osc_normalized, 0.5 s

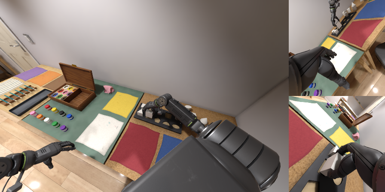R 452 -308 868, 0 -1 -100, 82 57 0, 49, tips 13 6 105, 20 68 105, 5 68 106, -9 36 47, -19 35 43. L 422 222 962, 0 0 -100, -34 94 0, 81, tips 13 10 103, 18 -89 104, 3 -90 105, -11 -90 102, -24 -88 86. Base. Camera 120 -44 1495, 58 -38 -72, -55 -84 0

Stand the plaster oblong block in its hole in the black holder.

[0.006, 0.001, -0.038, 0.000, 0.000, 0.000, 0.14, 0.009, 0.005, 0.003, 0.000, 0.000, 0.000, 0.000, 0.000, 0.000, 0.000, 0.000, 0.000, 0.000, 0.000, 0.000, 0.000, 0.000, 0.000, 0.000, 0.000, 0.000, -1.00, 0.000, 0.000, 0.000, 0.000, 0.000, 0.000, 0.000, 0.000, 0.000, 0.000, 0.000, 0.000, 0.000, 0.000, 0.000, 0.000, 0.000, 0.000]
